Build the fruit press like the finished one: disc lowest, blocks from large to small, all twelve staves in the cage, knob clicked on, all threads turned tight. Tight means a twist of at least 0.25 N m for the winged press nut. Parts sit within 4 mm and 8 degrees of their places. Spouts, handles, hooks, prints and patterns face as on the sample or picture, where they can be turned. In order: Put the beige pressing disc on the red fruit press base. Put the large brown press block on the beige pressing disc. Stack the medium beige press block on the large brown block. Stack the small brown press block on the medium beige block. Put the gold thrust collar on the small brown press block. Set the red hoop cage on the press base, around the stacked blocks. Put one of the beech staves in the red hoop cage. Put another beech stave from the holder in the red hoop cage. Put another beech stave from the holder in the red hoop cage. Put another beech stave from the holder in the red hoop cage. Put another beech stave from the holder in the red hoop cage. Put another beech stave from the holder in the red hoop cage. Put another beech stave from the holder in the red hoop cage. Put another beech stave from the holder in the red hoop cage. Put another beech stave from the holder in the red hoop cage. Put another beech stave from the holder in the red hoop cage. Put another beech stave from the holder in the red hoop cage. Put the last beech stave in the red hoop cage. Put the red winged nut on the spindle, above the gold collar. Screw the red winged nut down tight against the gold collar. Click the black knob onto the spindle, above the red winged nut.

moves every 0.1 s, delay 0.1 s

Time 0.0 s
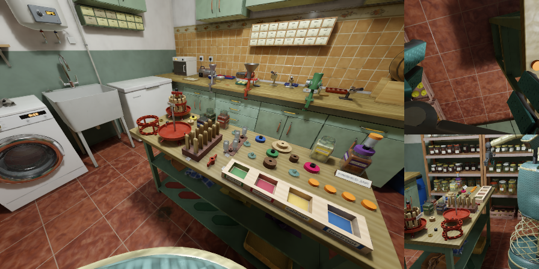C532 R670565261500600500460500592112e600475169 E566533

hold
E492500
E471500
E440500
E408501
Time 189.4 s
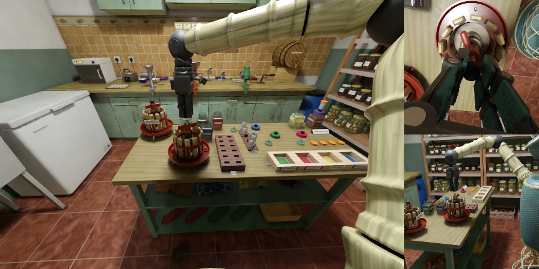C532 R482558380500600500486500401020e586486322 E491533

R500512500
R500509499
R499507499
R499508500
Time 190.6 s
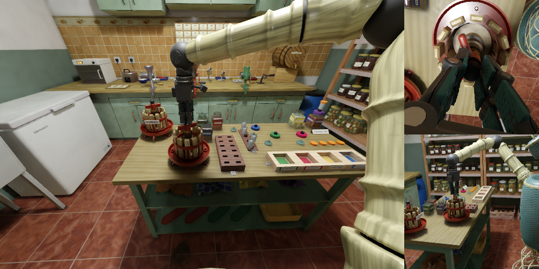C532 R482565381499600501486501401020e586487323 E491533

R498500500
R498499500
R498498500
hold
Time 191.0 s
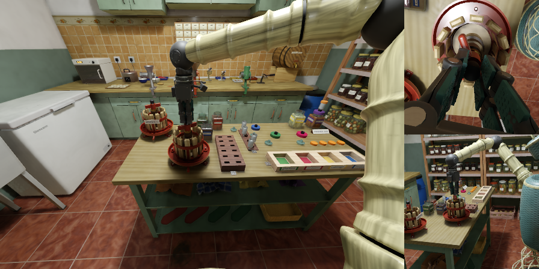C532 R482564380500600500486500401020e587488323 E491533

hold
R498498500500500500518
hold
hold
R501500500
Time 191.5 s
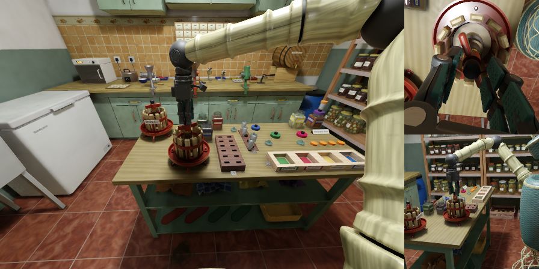C532 R482564380500600500486500401038e586487323 E491533

R501496500500500501532
R500489500
R501478499
R505468498
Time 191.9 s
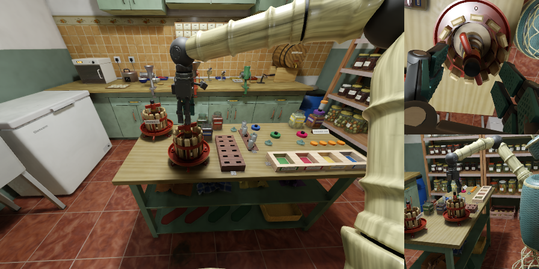C532 R482561380499600500486500401070e587487323 E491533

R512464497e510494488
R521467496e517496487
R523475496e518497487
R519483496e514499490
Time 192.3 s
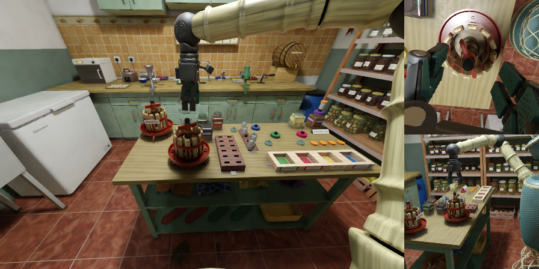C532 R489546379499600501486500401070e591484317 E491533

R511490497e508500494
Re503500498
hold
R500500500
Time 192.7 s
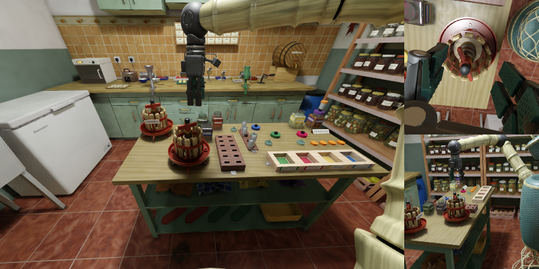C532 R493542378499600500486500401070e596484314 E491533

hold
hold
hold
hold
R499500499
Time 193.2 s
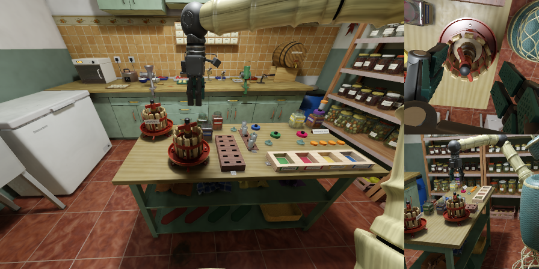C532 R493542378499600500486500401070e596484314 E491533

hold
hold
hold
hold
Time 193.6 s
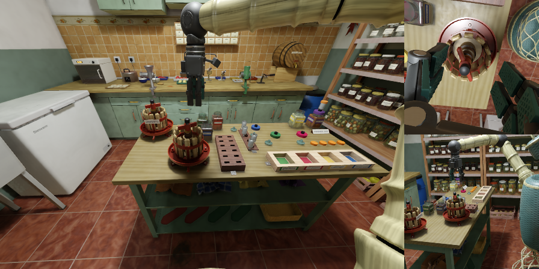C532 R493542378499600500486500401070e596484314 E491533

hold
hold
hold
hold
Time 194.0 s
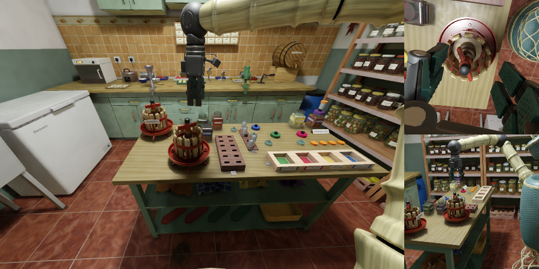C532 R493542378499600500486500401070e596484314 E491533

done
